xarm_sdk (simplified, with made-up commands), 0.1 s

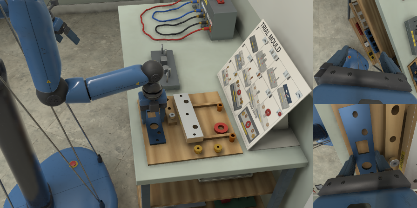R 385 -252 22, 0 0 -100, 97 -24 0, 58. L 200 233 124, 49 7 -87, 55 -80 24, 94. Base. Camera 34 -1085 968, 29 66 -69, 92 -40 0
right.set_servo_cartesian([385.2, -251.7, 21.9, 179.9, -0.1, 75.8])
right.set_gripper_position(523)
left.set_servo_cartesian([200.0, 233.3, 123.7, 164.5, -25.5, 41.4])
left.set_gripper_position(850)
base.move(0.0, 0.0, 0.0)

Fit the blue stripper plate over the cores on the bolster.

right.set_servo_cartesian([389.2, -245.6, 35.7, 180.0, -0.1, 76.3])
right.set_gripper_position(432)
left.set_servo_cartesian([200.0, 233.3, 123.9, 164.5, -25.5, 41.4])
base.move(-0.1, -0.1, 0.0)
